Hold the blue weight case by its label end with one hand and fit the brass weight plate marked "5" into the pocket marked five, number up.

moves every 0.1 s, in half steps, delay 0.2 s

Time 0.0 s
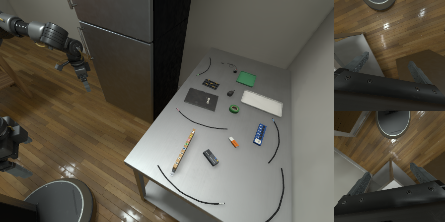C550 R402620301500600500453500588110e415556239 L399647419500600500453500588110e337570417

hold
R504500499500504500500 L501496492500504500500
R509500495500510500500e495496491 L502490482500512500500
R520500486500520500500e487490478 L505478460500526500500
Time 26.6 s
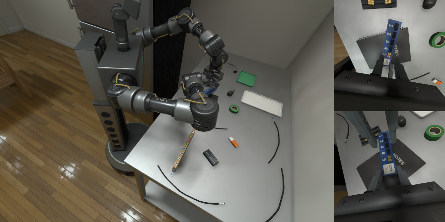C550 R568673431554571546565500424040e541609340 L579658439501600500565500424028e536581485

R543500447500496500500 L474470563e484452569
R555500430500494498500 L471480557
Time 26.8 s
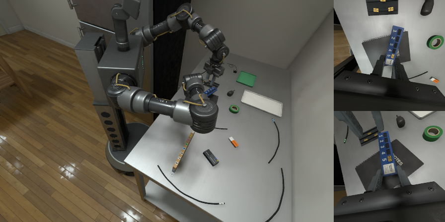C550 R571673429553571546566500425040e540611336 L578652445501600500565499424028e534574492

R562500421502494498500 L477488540
R565500417502494500500 L487494523
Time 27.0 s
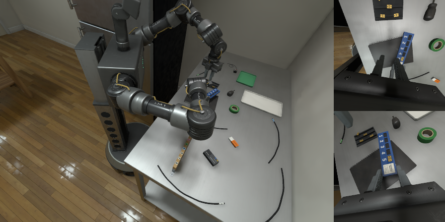C550 R576673422552571547567500426040e536614328 L575650451501600500565499424028e533570499

R567500415500494500500
R567498417500494500500
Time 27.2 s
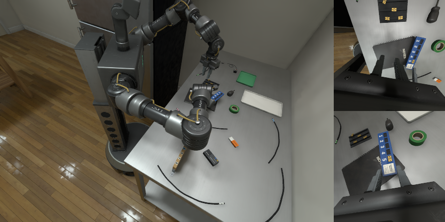C550 R583673414551571549569500427040e531617321 L573649454501600500565499424028e532569502

R564498419500494498500 L500500502
R565498417500494498500
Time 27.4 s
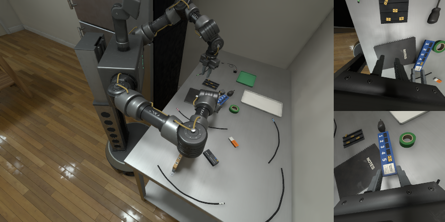C550 R590673406550571550571500429040e527619316 L573649454501600500565500424028e532569503

R565500417500494498500
R567500417500496500500e489494491
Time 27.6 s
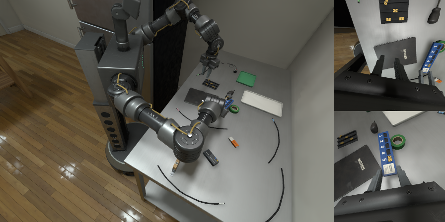C550 R596673398549571551572500431040e524620313 L573649454501600500565500424028e532569503

R566500419500496500500
R566496419500494500500
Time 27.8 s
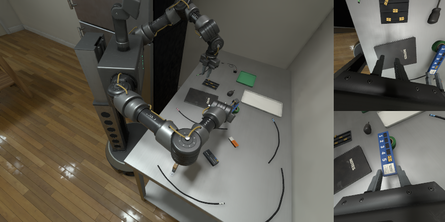C550 R601673391548571552573500432040e524621312 L573649454501600500565500424028e532569503

R564496419500494498500
R565500417500494498500
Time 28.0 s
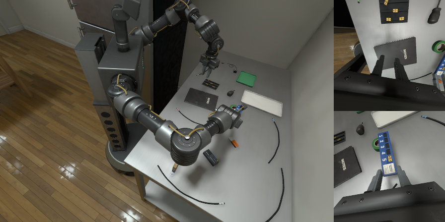C550 R609673381546571553575500434040e523620312 L573649454500600500565500424028e532570503

R565502417500496500500
R566500419500496500500
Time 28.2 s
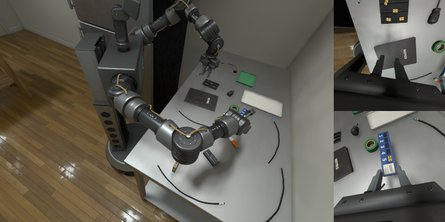C550 R614673375546571554576500435040e524620313 L573649454501600500565500424028e532570503

R564502423498496500500
R557508430498496498500
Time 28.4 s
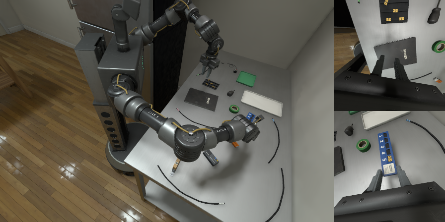C550 R622673365544571555578501437040e528619317 L573649454501600500565500424028e532570502

R545520447498496498500
R528534465
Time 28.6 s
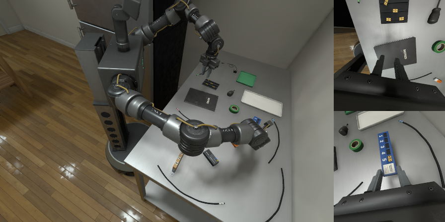C550 R628674358543571556579500439040e533619323 L573649454501600500565500424028e532570502

R512546483
R503544494
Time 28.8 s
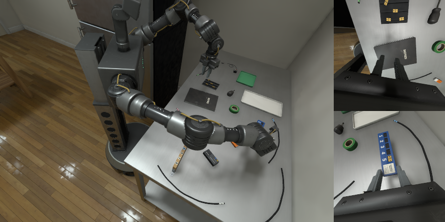C550 R631676355543571556580500440040e535619326 L573649454501600500565500424028e532570502

R500530500
R500516500
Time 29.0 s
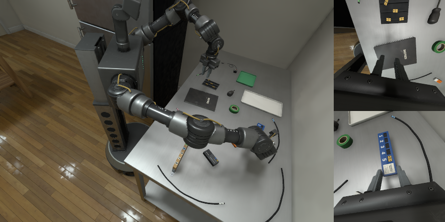C550 R632681353543571556580500440040e537622329 L573649454500600500565500424028e532570502

R500508502
hold
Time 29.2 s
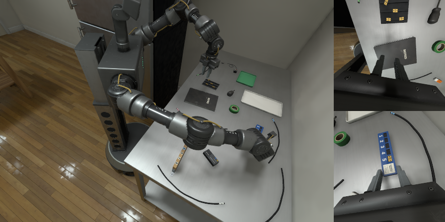C550 R632684353543571556580499440040e537624329 L573649454500600500565500424028e532570502

hold
hold
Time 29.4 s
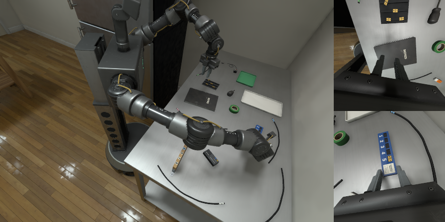C550 R632684354543571556580499440040e537625329 L573649454500600500565500424028e532570502

R500500498500500502513
hold
R500500500
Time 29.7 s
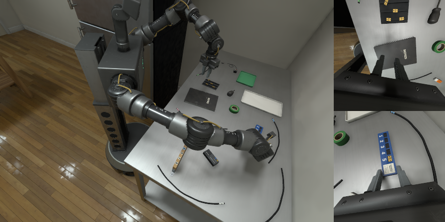C550 R632684353543571556580499440040e537625329 L573649454500600500565500424028e532570502

hold
hold
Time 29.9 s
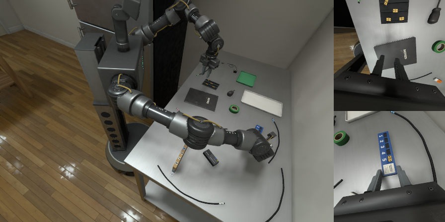C550 R632684353543571556580500440052e538625330 L573649454500600500565500424028e532570502

hold
hold
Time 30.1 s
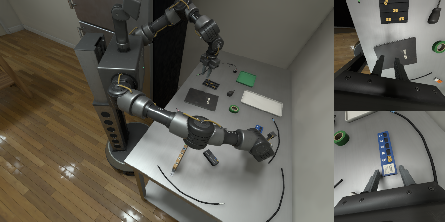C550 R632684353543571556580500440053e538625330 L573649454500600500565500424028e532570502

hold
R498496500
R498488498
R497478496
R495466493
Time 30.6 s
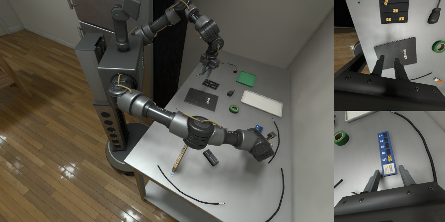C550 R632684353543571556580500439053e537624329 L573649454500600500565500424028e532570502

R491454491
R489442489
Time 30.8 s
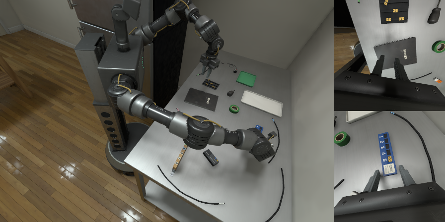C550 R632682353543571556580500439053e537622329 L573649454500600500565500424028e532570502

R488436486
R488434484
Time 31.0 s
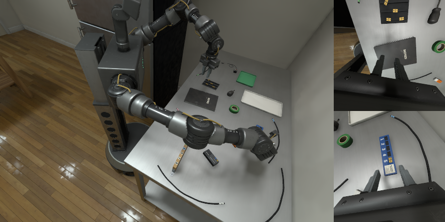C550 R631677352543571556580500439053e536619327 L573649454500600500565500424028e532570502

R490446487
R493460491
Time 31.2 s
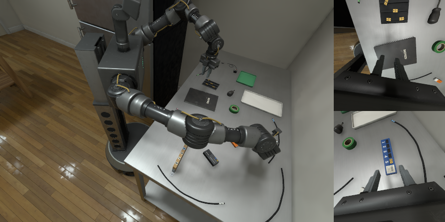C550 R630672351543571556580500439053e535617327 L573649454500600500565500424028e532570502

R495478495
hold
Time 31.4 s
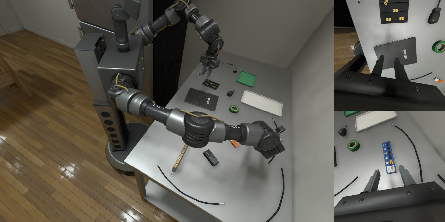C550 R629666349543571556580500439053e534613326 L573649454500600500565500424028e532570502

hold
R500498500
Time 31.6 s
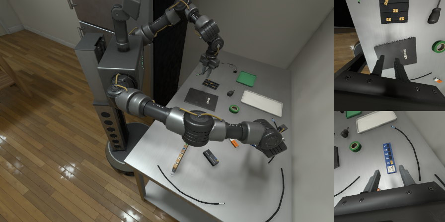C550 R628663348543571556580500439053e533612326 L573649454500600500565500424028e532570502

hold
hold
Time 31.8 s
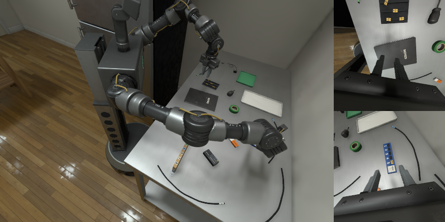C550 R628663348543571556580500439053e533611326 L573649454500600500565500424028e532570502

hold
hold
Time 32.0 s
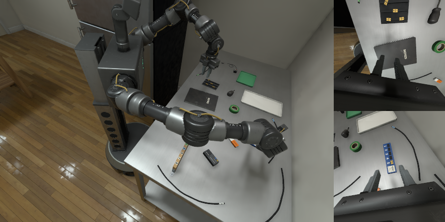C550 R628663348543571556580500439053e533611326 L573649454500600500565500424028e532570502

hold
hold
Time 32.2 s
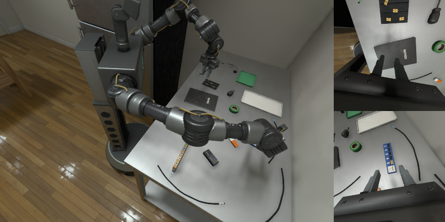C550 R628663348543571556580500439053e533611326 L573649454500600500565500424028e532570502

hold
hold
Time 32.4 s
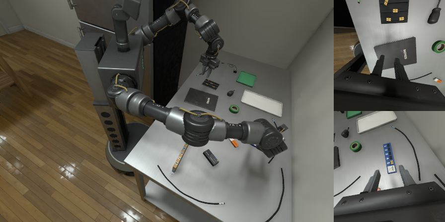C550 R628663348543571556580500440053e533611326 L573649454500600500565500424028e532570502

hold
R500500500
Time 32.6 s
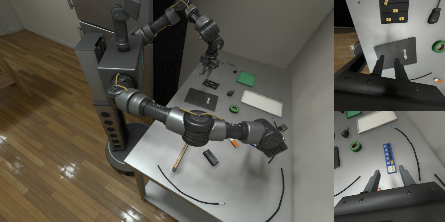C550 R628663348543571556580500440053e533611326 L573649454500600500565500424028e532570502

done
